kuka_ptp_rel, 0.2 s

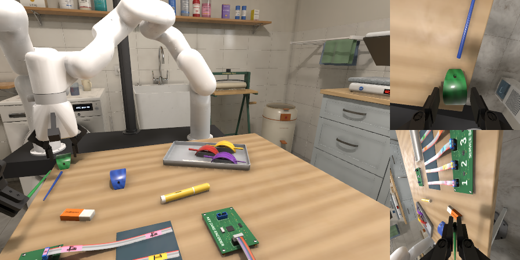R joints 11 34 -10 92 57 67 -27, 652 -146 86, -1 71 -71, 0 -71 -71, 6. L joints -88 -33 143 100 24 55 60, 344 -168 43, 0 0 -100, 26 -97 0, 54. Camera 1013 92 309, -93 21 -32, 22 98 0

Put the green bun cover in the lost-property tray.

R: GRIP(0.0)
L: PTP_REL {A1 -0.04, A2 -0.06, A3 -0.02, A4 -0.08, A5 0.06, A6 0.03, A7 -0.04}
L: GRIP(15.2)
